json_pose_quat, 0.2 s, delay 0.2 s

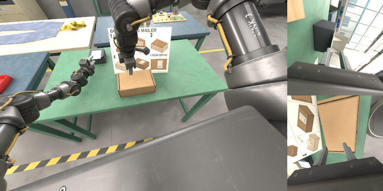R 551 -81 177, 24 0 -97, -97 2 -24, 48. L 835 145 92, 92 -39 -3, 4 0 100, 30. Base. Camera 117 -22 557, 52 -17 -83, -31 -95 0
{"right": {"position": [0.551, -0.081, 0.177], "rotation": [0.086, -0.695, 0.709, -0.087], "gripper": 0.048}, "left": {"position": [0.835, 0.145, 0.092], "rotation": [0.582, 0.597, 0.401, 0.380], "gripper": 0.030}, "base": [0.000, 0.000, 0.000]}

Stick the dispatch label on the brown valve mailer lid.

{"left": {"position": [0.860, 0.134, 0.075], "rotation": [0.582, 0.596, 0.401, 0.380]}}
